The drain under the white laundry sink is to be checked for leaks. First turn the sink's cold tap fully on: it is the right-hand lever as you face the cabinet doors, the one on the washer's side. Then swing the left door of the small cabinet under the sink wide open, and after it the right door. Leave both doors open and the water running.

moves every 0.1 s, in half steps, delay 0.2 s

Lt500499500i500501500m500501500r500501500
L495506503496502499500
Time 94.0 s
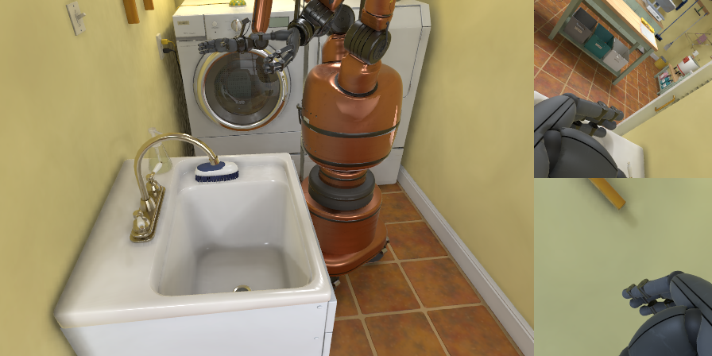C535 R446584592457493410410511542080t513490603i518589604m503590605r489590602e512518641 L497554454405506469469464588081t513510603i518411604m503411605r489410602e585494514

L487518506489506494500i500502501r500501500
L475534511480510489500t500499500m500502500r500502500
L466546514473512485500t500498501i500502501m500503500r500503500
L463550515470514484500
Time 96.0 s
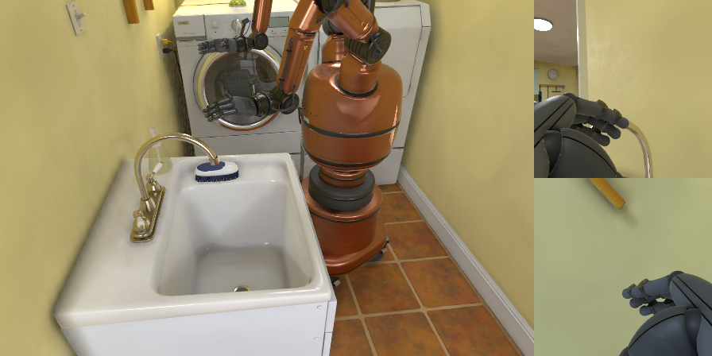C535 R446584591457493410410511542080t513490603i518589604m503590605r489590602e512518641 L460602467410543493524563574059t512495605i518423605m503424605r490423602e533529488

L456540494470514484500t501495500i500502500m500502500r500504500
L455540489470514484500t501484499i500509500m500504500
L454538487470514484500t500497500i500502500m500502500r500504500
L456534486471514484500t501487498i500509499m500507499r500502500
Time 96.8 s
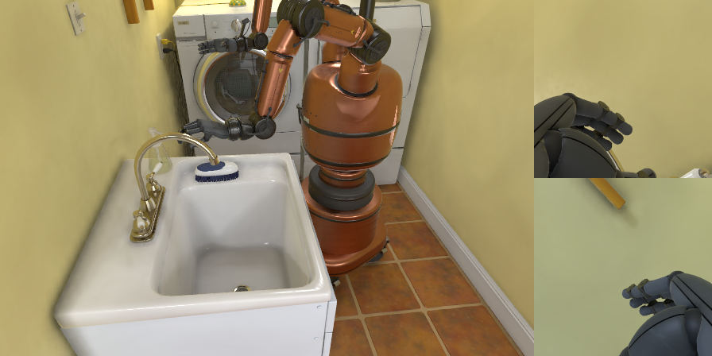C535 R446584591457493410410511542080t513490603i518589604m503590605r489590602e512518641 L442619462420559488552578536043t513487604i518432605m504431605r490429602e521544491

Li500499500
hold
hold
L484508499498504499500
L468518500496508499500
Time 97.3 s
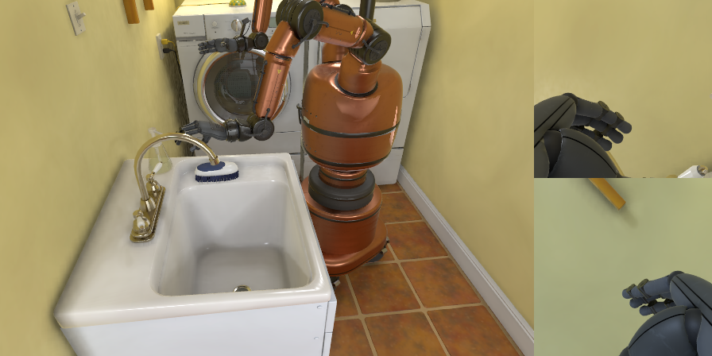C535 R446584592457493410410511542080t513490603i518589604m503590605r489590602e513518641 L442619462420559488552578536048t513491604i518430606m504431605r490429602e521544491

L456526500494510498500
L450530498493512496500
L448530500493514496500
L449530500494512498500r500501500
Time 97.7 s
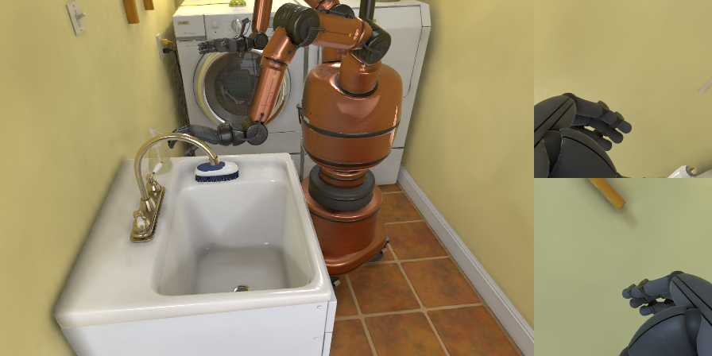C535 R446584592457493410410511542080t513490603i518589604m503590605r489590602e513518641 L434623462420560491555578530048t513491604i518430606m504431605r490429602e518552491

L454530500496510499500
L458530501496508499500t500499500r500502500
L462528500t500494500i500503500m500502500
L468528500498502499500t500497500m500503500r500503500
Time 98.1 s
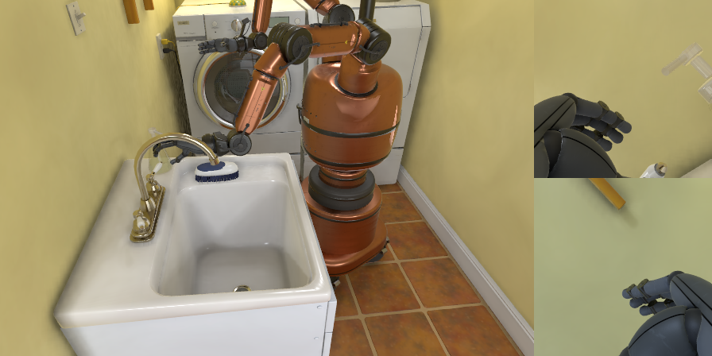C535 R446584592457493410410511542080t513490603i518589604m503590605r489590602e513518641 L423630462421561496559578522048t513491604i518430606m504431605r490430602e514565492

L476528503t500488499i500507500m500504500
L482528505t500498500i500504500m500504500r500504500
L489524507t500489498i500507499m500504499
L498522508t499500500i500503500m500504500r500504500
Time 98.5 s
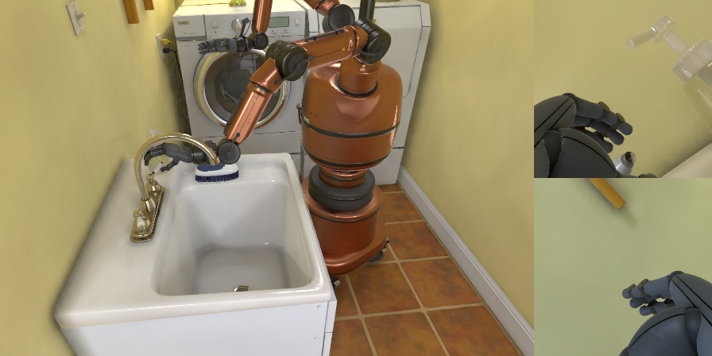C535 R446584592457493410410511542080t513490603i518589604m503590605r489590602e513518641 L417637462421562497560578519036t513484604i518435606m504434605r490433602e513575494

L506520508t500493499i500505499m500502500r500503500
L513518506t500504501i500499500m500502500
L518510504t500503501i500499500m500501500
L523502499
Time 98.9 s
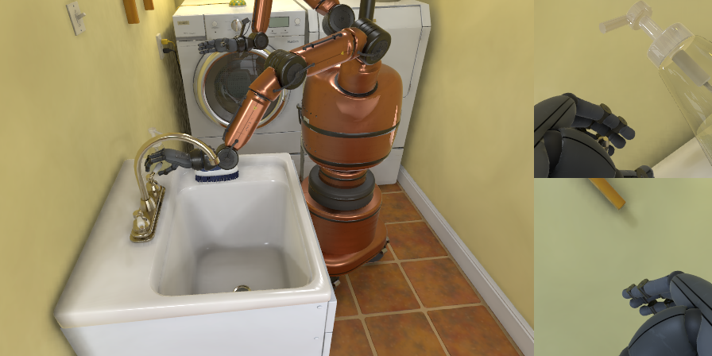C535 R446584592457493410410511542080t513490603i518589604m503590605r489590602e513518641 L416642464421561497560578520027t513479604i518440605m504438605r490437602e513579495

L527498496
L530500493r500502500
L531500489
L528500486r499504500
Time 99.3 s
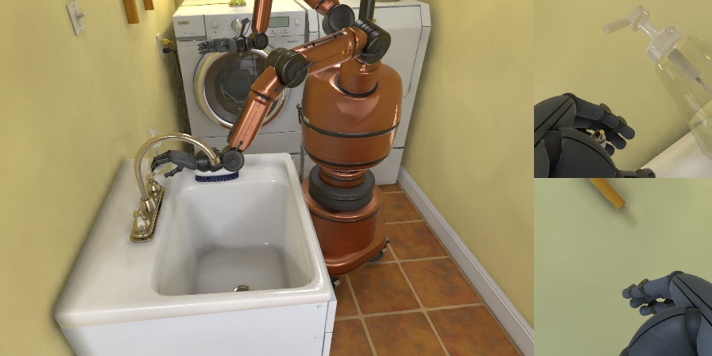C535 R446584592457493410410511542080t513490603i518589604m503590605r489590602e513518641 L421642464421561497560578519031t512482605i518439605m504439605r490435602e514575493

L524502485
L520502483r499505499
L516502482r500505499
L512500483r500505499
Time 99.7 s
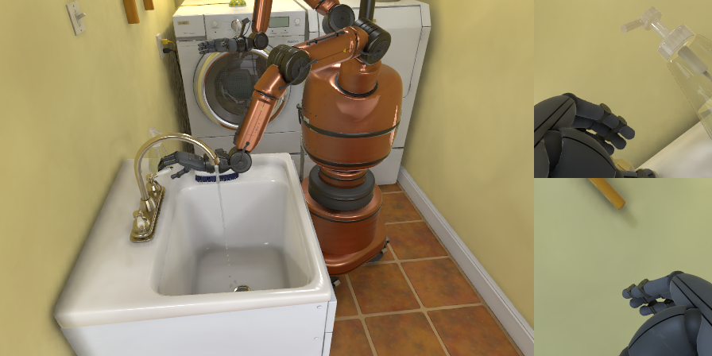C535 R446584592457493410410511542080t513490603i518589604m503590605r489590602e513518641 L426642461421561497560578519031t512483605i518439605m504439605r489436603e515574491

L509500486
L504500487
Lr499502500
L505500491
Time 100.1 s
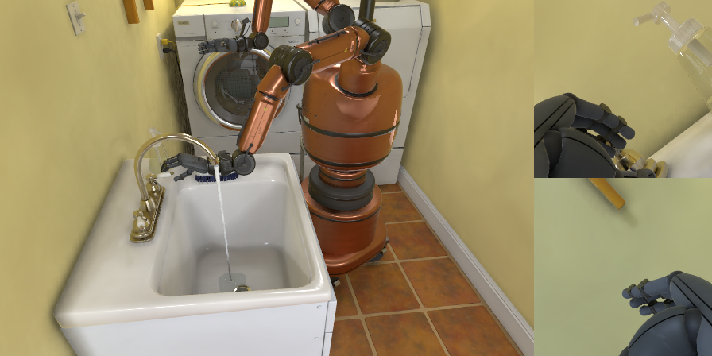C535 R446584592457493410410511542080t513490603i518589604m503590605r489590602e513518641 L428642459421562497560578519031t512483605i518439605m504439605r490439602e516574490

Lr498501500
hold
L504500493
L506496506r497501500
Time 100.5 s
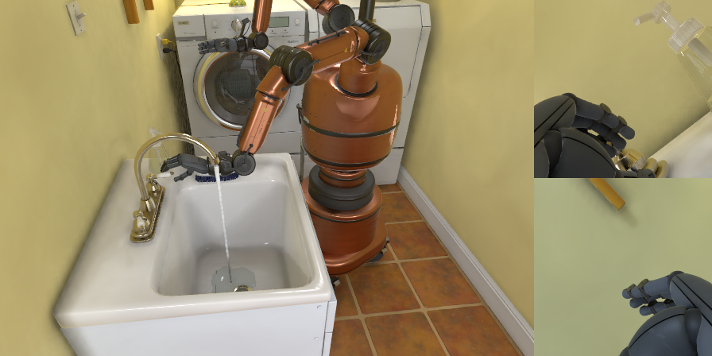C535 R446584592457493410410511542080t513490603i518589604m503590605r489590602e513518641 L428642459421562497560578519031t512483605i518439605m504439605r491439602e516574490

L513488519504496501500r497501500
L531472527506494502500r498500500
L549456529508490502500r500499500
L569448527510486501500r501498500
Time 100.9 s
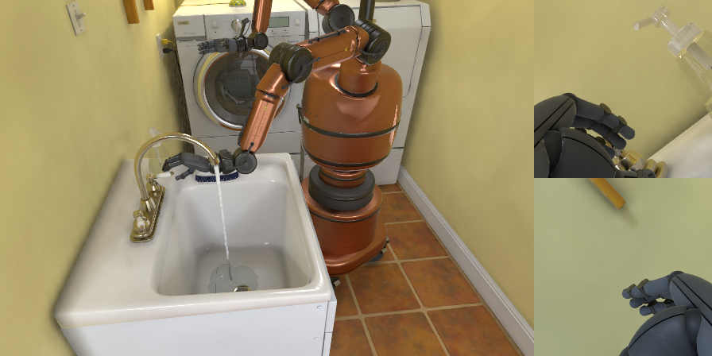C535 R446584591458493410410511542080t513490603i518589604m503590605r489590602e512518641 L431641461421561496559578521031t512483605i518439605m504439605r488440602e516567490

R500500500 L582444525514484502500
L593452518517482506500r501499500e528426492
L599464512519480506500t500501500i500499500m500499500r501499500
R502498501 L604478505522480505500
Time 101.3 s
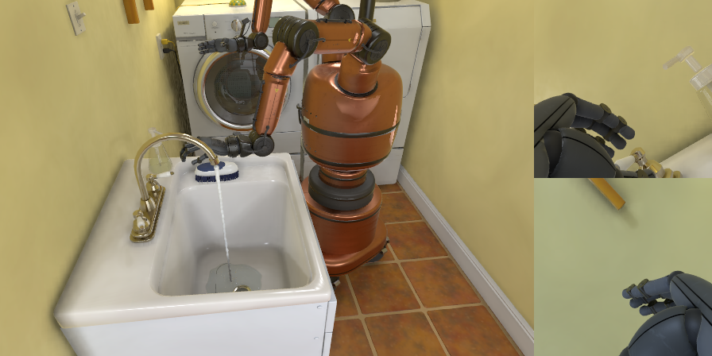C535 R446584592457493410410511542080t513490603i518589604m503590605r489590602e512518641 L447630467421560492555576534031t512483605i518439605m504439605r489438602e521550488

L606488499523480506500i500499500r500499500
L607492493523478506500t500501500m500499500
R500500500 L607496489523478506500t500501500i500499500r500499500
L606500484523480506500
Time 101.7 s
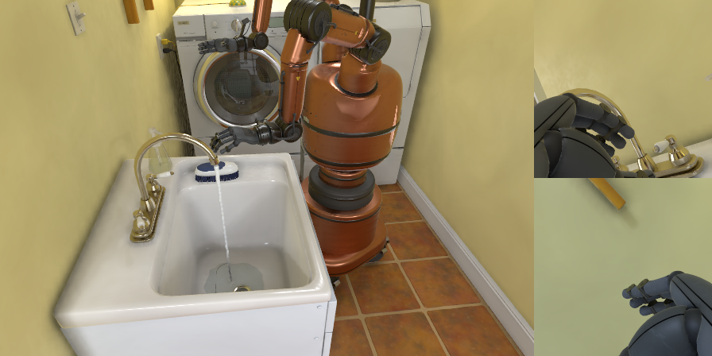C535 R446584592457493410410511542080t513490603i518589604m503590605r489590602e512518641 L469625467420559489545571554033t512483605i518438605m504438605r489437602e529543483

L606502478523482506500t500501500i500499500m500499500r500499500
L604504471522482505500
L602506466521482507500t500501500i500499500r500499500
L597508460521484507500
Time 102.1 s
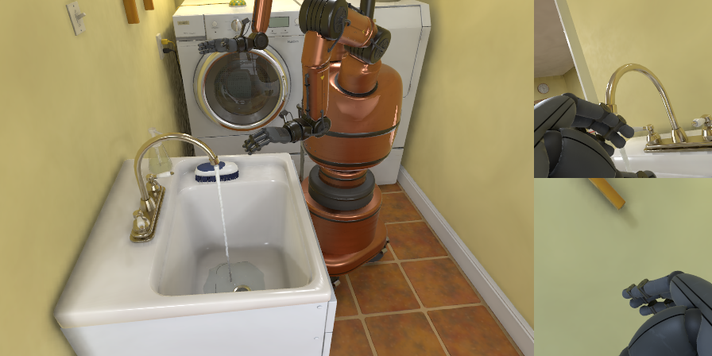C535 R446584592457493410410511542080t513490603i518589604m503590605r489590602e512518641 L493625463419557487532561572035t512484605i518437605m504437605r489436602e539542476

L597510456522484505500m500499500
L595512453522484505500
L593512453522484505500t500501500r500499500
L594516451522484505500e549506480
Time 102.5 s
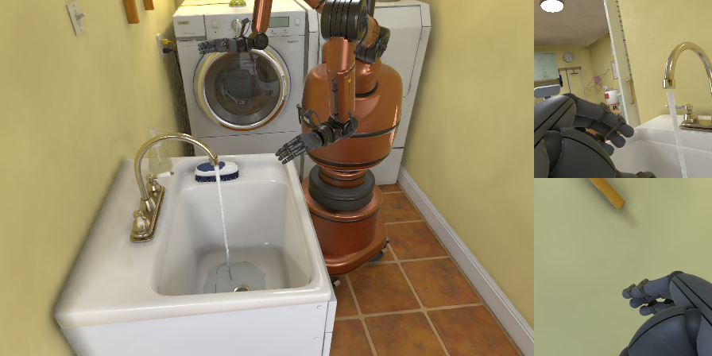C535 R446584592458493410410511542080t513490603i518589604m503590605r489590602e512518641 L515627454418556486519550585036t512485605i518436605m504436605r489436602e550543469

L591520454522486505500i500499500e544514483
L586534457522486505500
L575548457522484505500
L559564462522484505500
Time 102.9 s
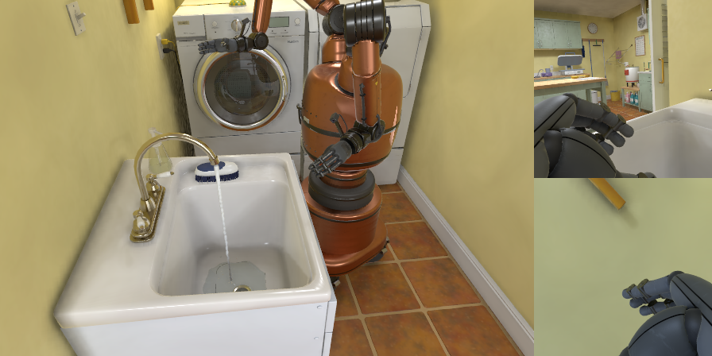C535 R446584592457493410410511542080t513490603i518589604m503590605r489590602e513518641 L535631444418555486507535593037t512485605i518436605m504435605r489435602e561546465

L541576471520486504500
L523584480518488504500
L509586486516490503500
L501588492514492502500
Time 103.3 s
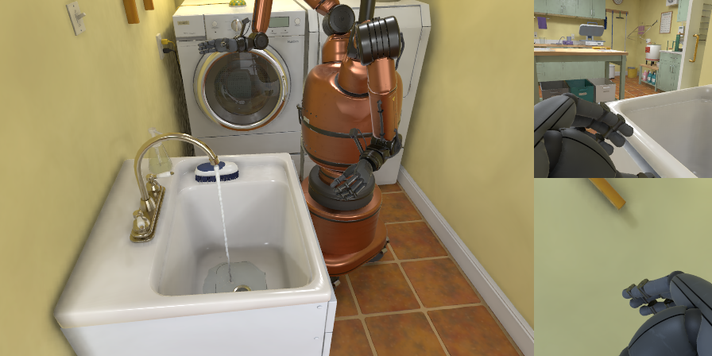C535 R446584592457493410410511542080t513490603i518589604m503590605r489590602e513518641 L547646437417554485496520598038t512486605i518435605m504435605r489435602e566559460

L494588494511492504500
L492588493512492502500
L493584496512492502500
L493580496510492501500e495570509
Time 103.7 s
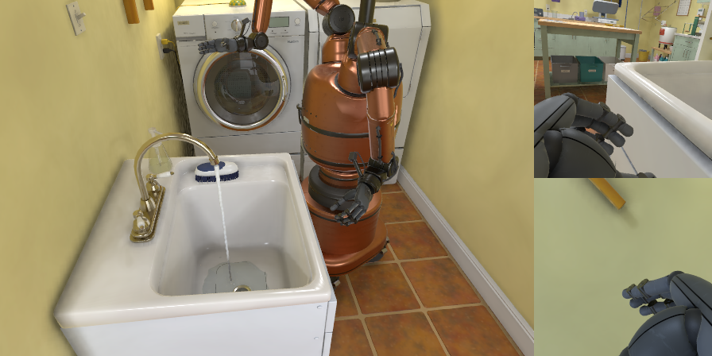C535 R446584592457493410410511542080t513490603i518589604m503590605r489590602e513518641 L546666435416553486489510599038t512486605i518435605m504435605r489435602e567576459

L493576496510494501500
L495558496508496501500
L499538497506496502500
L500516500
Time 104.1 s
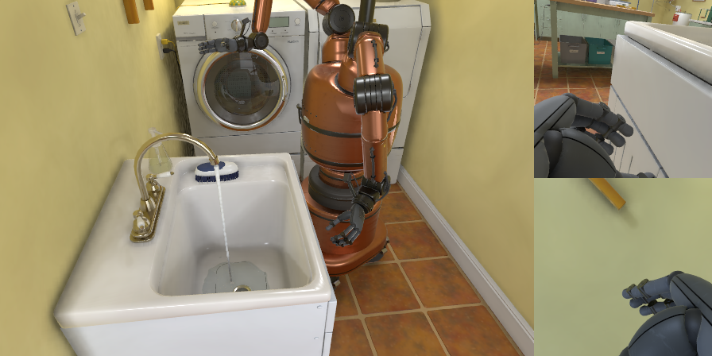C535 R446584592457493410410511542080t513490603i518589604m503590605r489590602e512518641 L545683434416553486485502599038t512486605i518435605m504435605r489435602e567589461

L500504500
hold
hold
hold
